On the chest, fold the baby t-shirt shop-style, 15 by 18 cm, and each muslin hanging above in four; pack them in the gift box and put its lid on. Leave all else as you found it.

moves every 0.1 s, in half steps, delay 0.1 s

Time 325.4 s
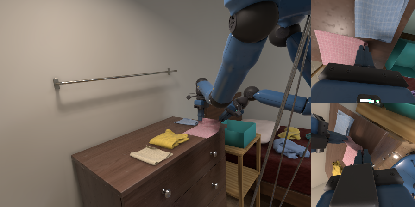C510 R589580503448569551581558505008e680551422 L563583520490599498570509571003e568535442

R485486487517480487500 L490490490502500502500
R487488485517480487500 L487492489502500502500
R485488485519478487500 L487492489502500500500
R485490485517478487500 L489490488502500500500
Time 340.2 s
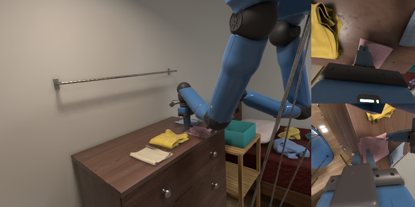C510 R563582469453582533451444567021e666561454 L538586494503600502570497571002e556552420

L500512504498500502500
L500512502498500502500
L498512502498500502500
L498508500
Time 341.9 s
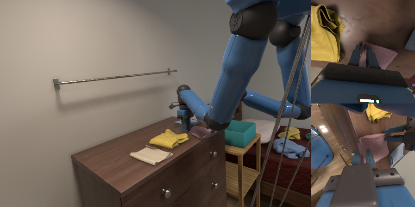C510 R563582469453582533451444567021e666561454 L536589493500600500570500571022e556552419

L498472496508500508500
L498470496508500510500
L498472498508500510500
L498478498506500506500
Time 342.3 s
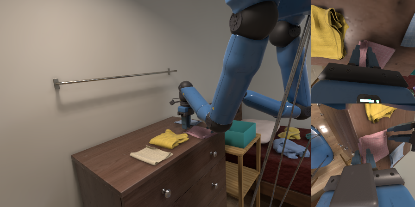C510 R563582469453582533451444567021e666561454 L536583492494600506570500571022e557554417

L498486500504500504500
L498492500
hold
hold
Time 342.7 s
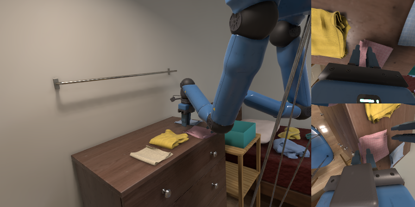C510 R563582469453582533451444567021e666561454 L535580492491599509570500571022e558554416

hold
R500496500 L502496500
R500484500e498484500 L502484500e500484498
R500466500e500466500 L500468500e500466498
R500454500e498458500 L500454500e500458500
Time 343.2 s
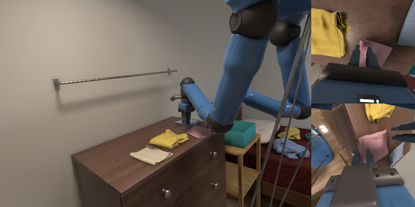C510 R563580469453582533451445567021e666560454 L535578492491599509570500571022e558553416

R500450500e496460500 L500450498e500458502
R500452500e496460500 L500452498e500458502
R500458500e500460500 L500458500e500460500
R500462500e500460500 L500462500e500460500
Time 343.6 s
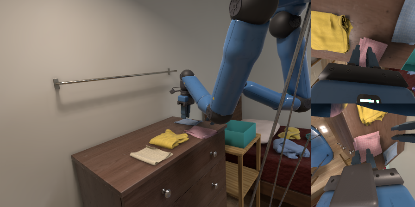C510 R563570469453582533451444567021e665551454 L535567492491599509570500571022e558543416

R500464500e502460500 L500466500e500462498
R500474500e504460500 L500476500e502464494
L500490500
hold
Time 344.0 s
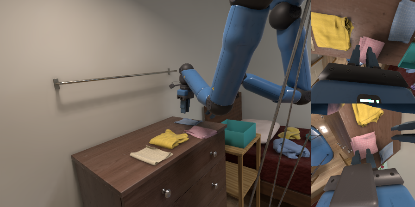C510 R563562469453582533451445567021e665542454 L535560492491599509570500571022e558535416

hold
R500498500
hold
R500500500498500500504 L498498498
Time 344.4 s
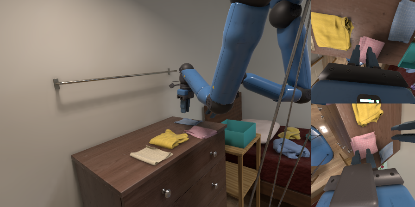C510 R563562469453582533451444567021e666541454 L535560492491599509570500571022e558534416

R500500504498502500500 L494498494502498502500
R502500508496506500508 L488496491504496504500
R502500510492508500500 L479496485506492504500
R501500512492510500503 L473496481508490506500
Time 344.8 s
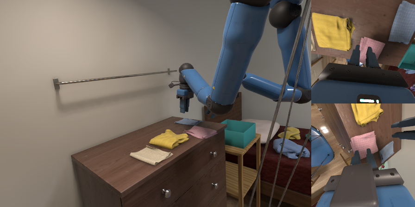C510 R563563470453582532453446569029e666541453 L534560491489599511569500572022e558535415

R501502514492512500500 L469494479510490506500
R501504514488514501504 L467492476510488506500
R501504516488516501500 L463492472510486508500
R501504518488516501505 L461490470510486508500
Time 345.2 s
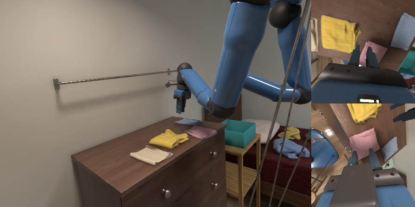C510 R563563473456585530459451577036e664542451 L527559487484597517563497578022e558537409

R503504520486518499500 L458490468512486505500
R503504520486520499500 L456490466512484505500
R501504518486520501500 L456488464512484505500
R501506518486520501500 L456488464514484507500
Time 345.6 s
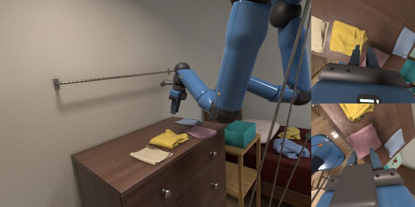C510 R564564478460588527471460587041e660543450 L518556479477595523554493584022e557540401

R503506518486520499500 L456488462514484505500
R503506518486520499500 L456486460514484503500
R501506516486520499500 L456486460514484503500
R501506514486522499500 L456484458512482503500
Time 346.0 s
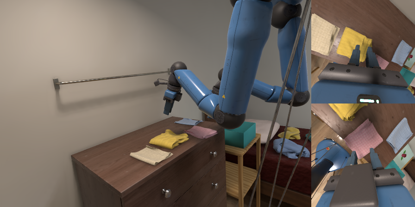C510 R564566482464591523485470594041e656543449 L508554471471591530544485589022e558542393

R501508516486524497500 L454480454512482503500
R501510516484526497500 L452478450514482503500
R501510516484528497500 L450478448514480503500
R501510516484528497500 L445474447514478503500
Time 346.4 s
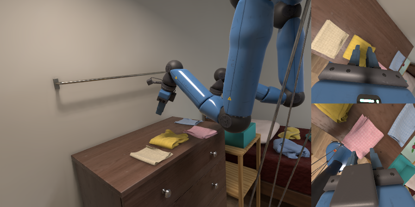C510 R564568485470594518502482598041e651544450 L498550460464586535532476592022e559543387

R501510516484530495500 L445472445514478503500
R501512514484530495500 L443470443514478503500
R501512514484530495500 L443468441516478501500
R503514514484530495500 L443468441516478501500
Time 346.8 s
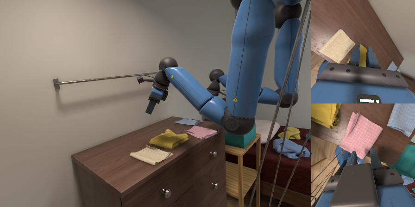C510 R564570489476596512524494597041e645544452 L486543448456581538517466592022e559543383

R501514512486530495500 L443468443516480501500
R501512512488528493500 L443468443516480501500
R501512512490526492500 L445470443516480501500
R500512508490524494500 L447470444516480501500
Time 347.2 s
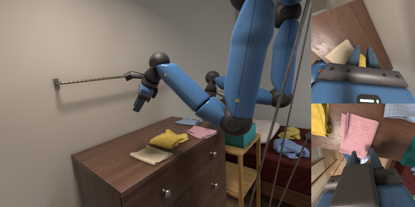C510 R564573492483598505545503589041e641544454 L473536435450576541503454589022e557543382

R500512508492522496500 L449470446516482499500
R498512508494522496500 L449472446516484499500
R498512504494520496500 L449472446516484499500
R500512504494516496500 L449470446518484499500
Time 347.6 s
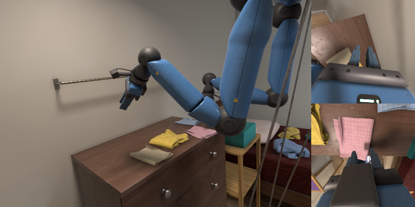C510 R564576494487599501561507579041e638544456 L462530422444571543491443582022e551543381

R500514504494516496500 L447470442518484497500
R498514504494516496500 L447470440518484497500
R498514504496516496500 L447470442518484497500
R500514504496516496500 L449472444518484497500
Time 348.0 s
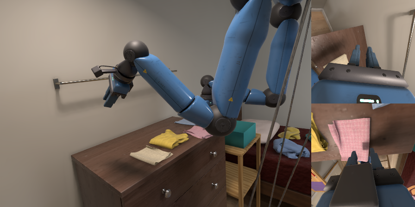C510 R564579494490600498571508570041e636544457 L450523410440565546481432571022e543541378

R500512504496514496500 L453472446518486497500
R500510502498512496500 L460474452516488499500
R500510502498510498500 L464478460514490499500
R500508502498508498500 L470482467512492497500
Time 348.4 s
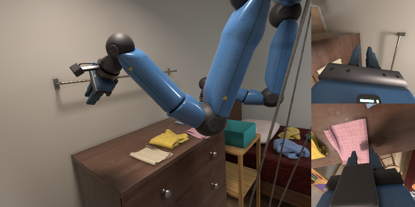C510 R564582495493600496578508562041e634544458 L440517398436560548472424559022e534538374

R500506502498506498500 L481488477508494498500
L489492486504496500500
R500500500500502500500 L496496494
hold
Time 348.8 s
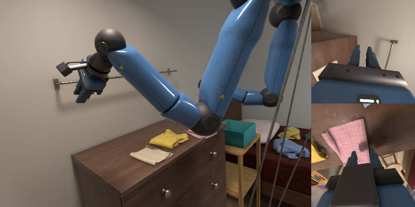C510 R563584495494600495581508558041e634543458 L435515392435558549469421552022e531536371

hold
hold
R500504502
R498510504500498500500
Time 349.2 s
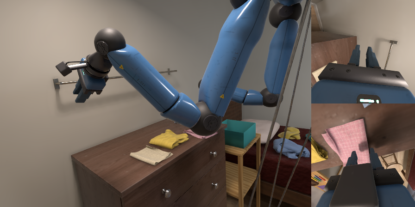C510 R563584495494600495581508558041e634543458 L435514392434558549469421552022e530536371

R496514506
R498516504500498500500
R498516504
R500514504
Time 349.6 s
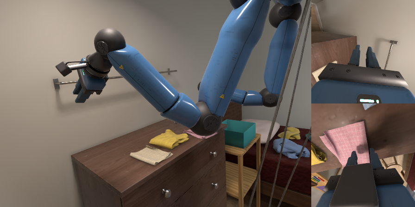C510 R563587496494600495581508559041e634543459 L435514392434558549469421552022e530536371

R500512502
R500510500
R500508498
R500508498
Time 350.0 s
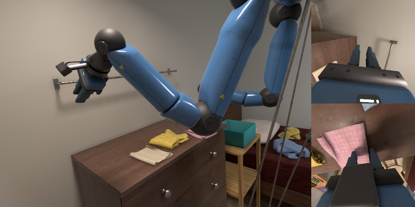C510 R563590497494600495581508559041e634543459 L435514392434558549469421552022e530536371

R500508500
R502508500
hold
R500504500
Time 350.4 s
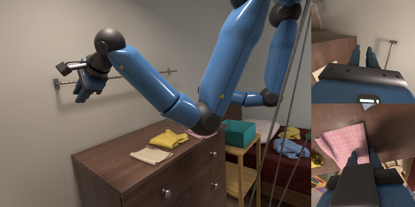C510 R563591497494600495581508559040e634543458 L435514392434558549469421552022e530536371

hold
hold
hold
R498504500498500500495
R498504498498500502491
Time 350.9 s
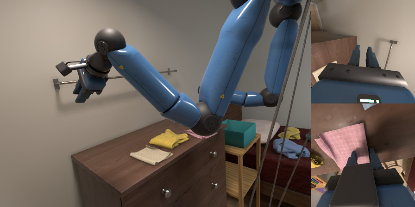C510 R563591497494600496581507559041e634543458 L435514392434558549469421552022e531536371

R496504496
R494504496498498502486
R492504494
R492504494498500502494
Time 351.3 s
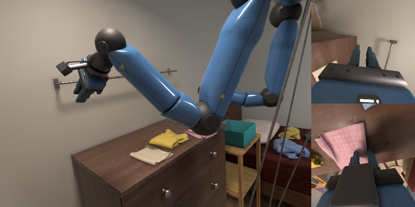C510 R563592497494600495580508559028e634543458 L435514392434558549469421552022e531536371

R490504494
R492504494498500502495
R492504494496498504500
R494504494496498504495
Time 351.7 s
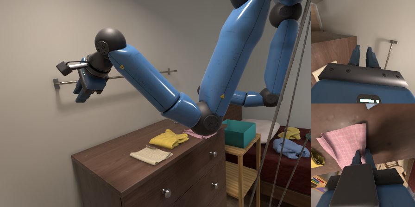C510 R561592496493600495581509559018e634543458 L435514392434558549469421552022e531536371

R492504494496500504500
R494504494496500504496
R492504494
R492504494496500504496
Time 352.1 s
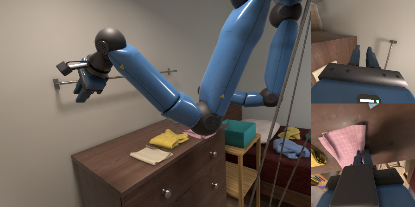C510 R561592495491599493580512559011e634543458 L435514392434558549469421552022e530536371

R492504494
R494504496496500504495
R494504496496498506495
R498504498496500504500
